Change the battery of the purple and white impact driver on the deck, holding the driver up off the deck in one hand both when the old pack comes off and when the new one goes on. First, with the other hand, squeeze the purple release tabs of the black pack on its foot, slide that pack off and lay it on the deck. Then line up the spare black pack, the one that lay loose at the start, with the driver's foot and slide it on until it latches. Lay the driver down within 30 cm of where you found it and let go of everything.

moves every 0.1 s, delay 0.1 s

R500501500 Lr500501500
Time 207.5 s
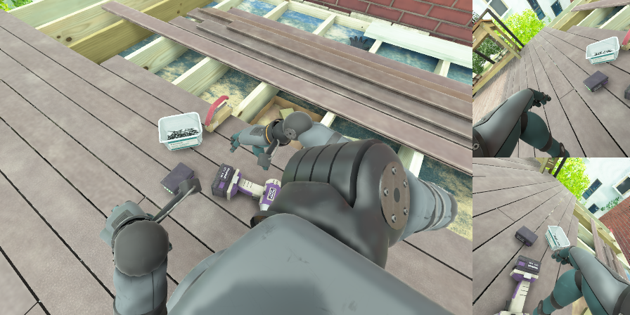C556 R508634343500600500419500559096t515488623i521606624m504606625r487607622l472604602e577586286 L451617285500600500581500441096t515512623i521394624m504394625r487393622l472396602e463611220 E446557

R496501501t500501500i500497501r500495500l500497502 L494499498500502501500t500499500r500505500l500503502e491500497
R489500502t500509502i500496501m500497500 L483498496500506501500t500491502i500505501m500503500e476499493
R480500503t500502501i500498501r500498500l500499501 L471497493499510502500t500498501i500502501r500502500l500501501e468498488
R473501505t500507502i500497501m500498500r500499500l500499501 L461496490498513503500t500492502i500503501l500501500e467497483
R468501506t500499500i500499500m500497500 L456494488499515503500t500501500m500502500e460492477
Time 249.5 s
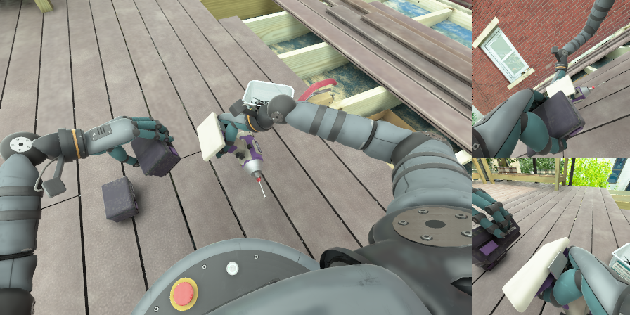C556 R486621337454583468450506587020t522518625i521558623m505548611r488553614l468559612e580577298 L450604322548585522428552454075t516496624i521403627m504410625r487409622l472404607e417594241 E475556

R481498491e485508506 L485474490507512491500
R482498492e485508505 L490474492507512491500
R484498493e486506505 L498478495507511491500
R486498494e488504505 L513490501505507494500t497465495m501508499
R489498495e489503504 L526503506502503497500
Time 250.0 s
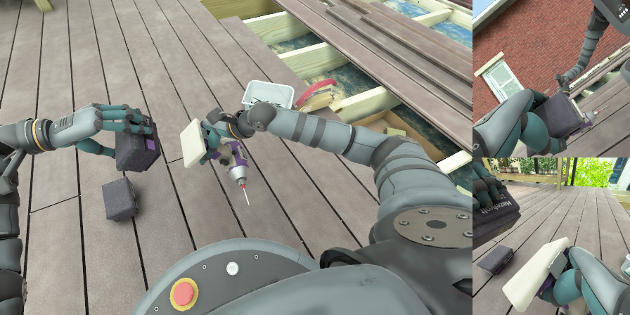C556 R476622332454583468450506587020t522518625i521558623m505548611r488553614l468559612e573581300 L446592318566572521432570478075t516496624i521403627m504410625r487409622l472404607e416589247 E475556

R492497496e492502503 L527507507
R495497497e493501503 L521505506
R497498499e495500503 L512503504
Re497500502 L504500501
R501497501
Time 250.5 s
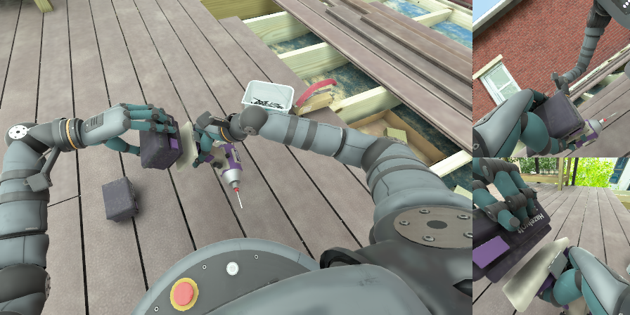C556 R472622330454583468450506587020t522518625i521558623m505548611r488553614l468559612e570583301 L457595321568571520432571479075t516496624i521404627m504410625r487409622l472404607e421592249 E475556

hold
R501497500
L502500503500502501500
L505501506500503503500
L507502506
L506504503500501501500
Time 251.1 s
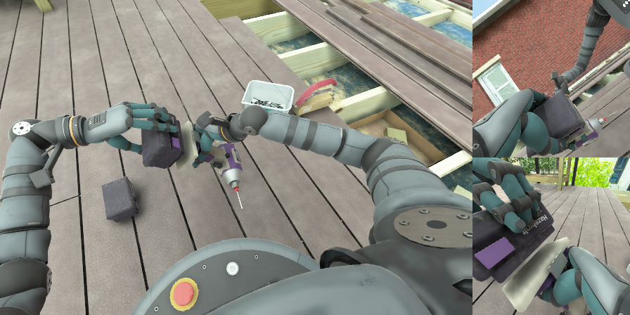C556 R472622330454583468450506587020t522518625i521558623m505548611r488553614l468559612e570583301 L458595323567572519431569481075t516496624i521404627m504410625r487409622l472404607e422590251 E475556

L504503501
Li500510501m500508500l500499500
hold
L500499500
Lt499465495i500506501r501505501l500498499
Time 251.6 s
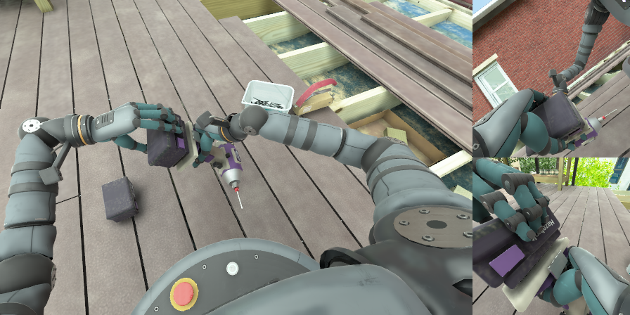C556 R472622330454583468450506587020t522518625i521558623m505548611r488553614l468559612e570583301 L459597324566572518430569481073t514496624i521406627m504409626r487408621l473403606e423590252 E475556

hold
L500498499499500501500t501465495m500510499r501505501l500497499
L501499499498500501500i500507501r500504500l499500500
R499495500 L502501500498499500500
R497493500 L504503500l500502501
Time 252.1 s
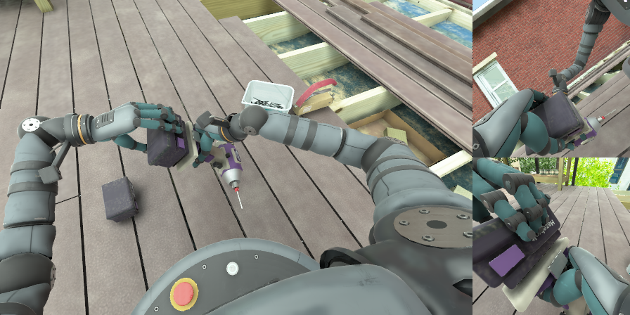C556 R472622330454583468450506587020t522518625i521558623m505548611r488553614l468559612e570583301 L459597323566573517429568480073t514495624i521406627m504408626r488408622l473401605e423590252 E475556

R496492499 L505503500500500500500
R495491499 L506504501
R493489498 L507507501
R492488497 L508508501
R494490497 L506505500
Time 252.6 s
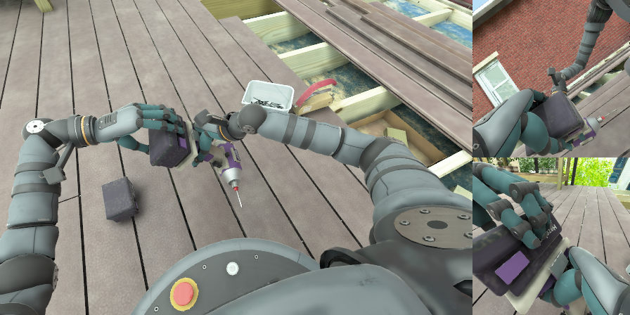C556 R471621330454583468451507587020t520517625i521558623m505548611r488553614l468560612e569583301 L460598324566573517430569479073t515495624i521406627m504409625r488408622l473402606e423591252 E475556

R497493498 L502502499t502466496i500511502m500509500r500504500l500502501
R500497499 L499499499
R504500501 L497496499
R505501501 L497496499
L497496499
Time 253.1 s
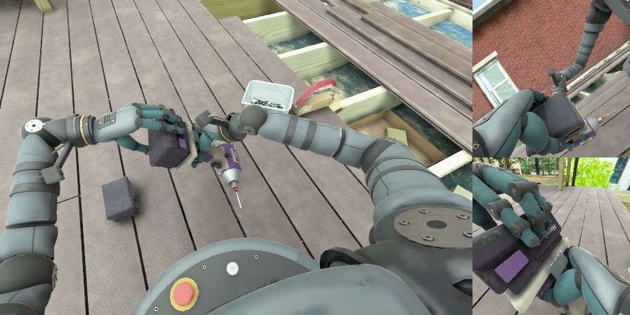C556 R471621330453582467450506586020t521517625i521558623m505547611r489553614l468559611e569584301 L460597323566573516430568479074t516496624i521405627m504409625r487409622l473403606e423590252 E475556

R504500502
hold
L497497500t501472497i499510501m500507499r500503500
Lt500489500i500504501m500503500r500501500
Lt500501500i500499500m500499500r500499500l500499500
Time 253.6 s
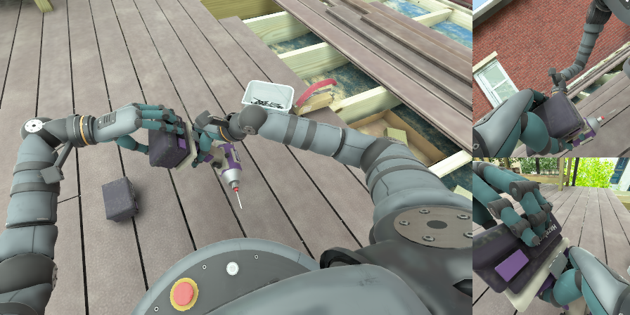C556 R471622330454583468450506586020t522517625i521558623m505547611r489553614l468559611e569583301 L460597324566573516430568480074t515496624i521406627m504409625r487409622l473403606e423590252 E475556

Lt500501500i500498500m500499500
L498497499t500501500i500499500m500498500r500498500l500498499
Lt500501500i500498499m500497500r500497500l500496498
Lt500504500i500497499m500494500r500494500l499494497
Lt500510499i500494498m500491500r500491500l499493496
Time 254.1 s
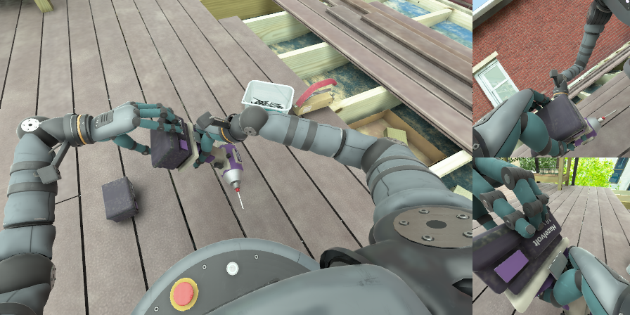C556 R472623330455583468450507587020t521517625i521558623m505547611r489553614l468559611e570584301 L459596323566573517430568479081t515501624i521404627m504406626r487406622l473402606e423590252 E475556

Lt500510499i500490497l499496498
Lt500505500r500496500
L499499499t500500501l499499500
L493492498
L485483496
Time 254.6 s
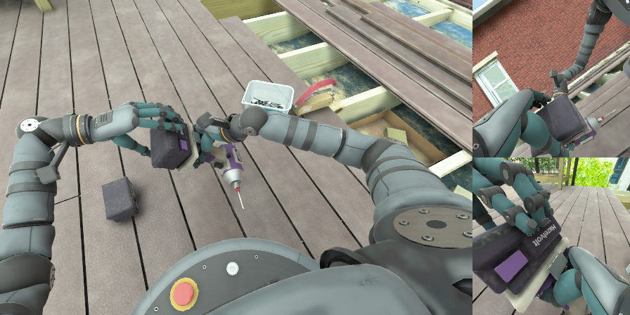C556 R472623330455583468450506587020t521517625i521558623m505547611r489553614l468559611e570584301 L459596323566573517430568479096t515510624i521396625m504398626r487397622l472398604e423590252 E475556

L476476491502499501500
R502497501 L470474486504496502500i500499500
R509500500501500495500 L469482480508492502500i500501500
R518504500502500491500e507493501 L471491475511490503500i500502501
R528508500504500487500e511490500 L472496473512488504500
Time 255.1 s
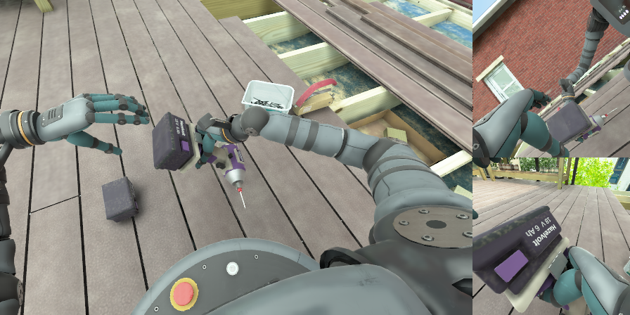C556 R475624330458585469451507587020t521517625i521558623m505547611r489553614l468559611e570583301 L444585316562573529430568479096t515509624i521396625m504398626r487397622l472398604e415588246 E475556

R535510499505500484500e513489499 L473497474513488504500
R539513499505500481500e513489499 L474497475512488504500
R539514499504499481500e511491498 L475498476511489503500
R539514499504499481500e510492498 L480499481509491503500
R539516499505500481500e509494497 L487499487507494502500
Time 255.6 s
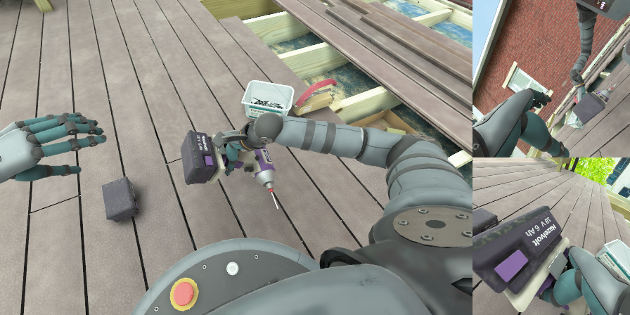C556 R495633330485596477453514587020t521517625i521558623m505547611r489553614l468559611e578579299 L428583303547567558430568479096t515509624i521398625m504398626r487397622l472398604e411596223 E475556

R539519499505500481500e508497496 L494499493504497501500
R538520499505499482500e506498496 L498500498
R537521499505499483500e505499496
R534521499504500483500e503501497
R527517500503500486500e501503498
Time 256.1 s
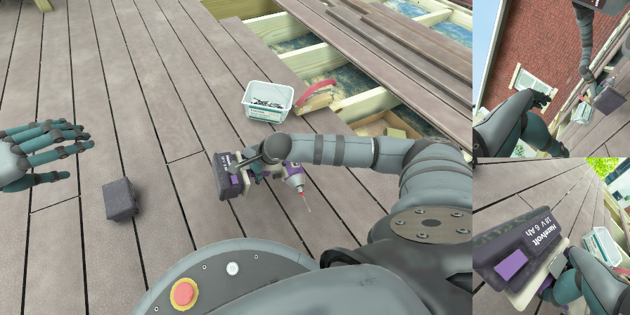C556 R517646329516598486458520589020t522517625i521558623m505547611r489553614l468559611e583577296 L425583301544564563430568479096t515509624i521398625m504398626r487397622l472398604e411597218 E475556

R519510500502500490500e501502499
R510503500
hold
R499496500500500499500
hold
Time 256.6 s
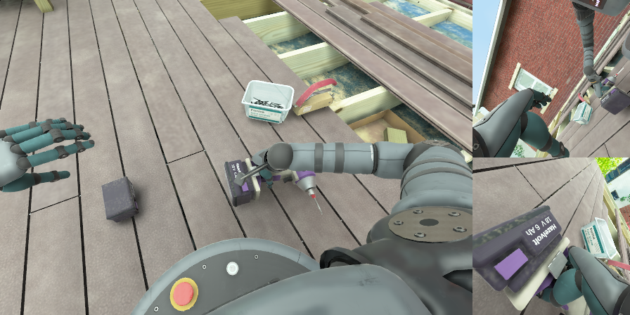C556 R525651329527596489461522589020t523517625i521558624m505547611r489553614l468559611e584578295 L425583301544564563430568479096t515509624i521398625m504398626r487397622l472398604e411597218 E475556

R499497500
R500503501
R500510500499499500500
R500514500
R500514500499500500500
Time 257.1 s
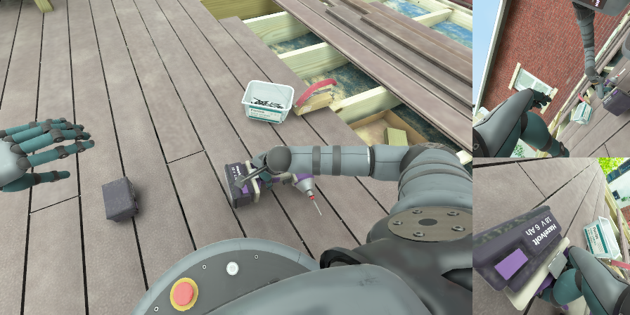C556 R525655329527595488460522589020t523517625i521558624m505547611r489553614l468559611e583579294 L425583301544564563430568479096t515509624i521398625m504398626r487397622l472398604e411597218 E475556

R500510500
R499506500
R499501501
hold
Ri500496500
hold
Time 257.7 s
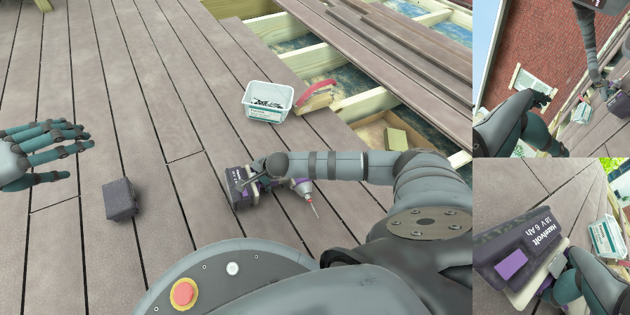C556 R525660329527596488460522589019t523517625i521556622m505547611r489552614l468558611e581582294 L425583301544564563430568479096t515509624i521398625m504398626r487397622l472398604e411597218 E475556

Rt495497500i500505500m500505505r500508503l504504500
Rt493480499i499506500m500510506r501507501l503513501
Rt493483500r501509503l502513501
Rt494486499i499512503m500511505r502512504l502513500
R500503501t497490499i498512503m500511505r502512503l502512499
R501504500501499501500t498490498i498512503m500512505r503512502l502512498
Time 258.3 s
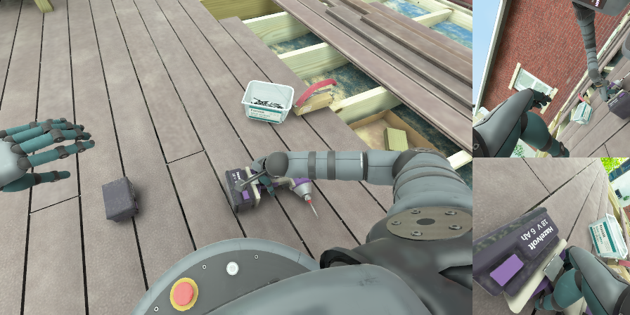C556 R525660329527595487460523589045t515499625i520561622m505559618r490565619l470573612e581582294 L425583302544564563430568479096t515509624i521398625m504398626r487397622l472398604e411597218 E475556

Rt499490497m500512504r501512502l501512497
R502503500t500494498m500512503r499513501l499510497
Rt500497499i501512503m500513503r499513501
Rt500501501i502512503m500513503r499513500l498508497
Rt500501501i504512503m499513503r499513499l498508497
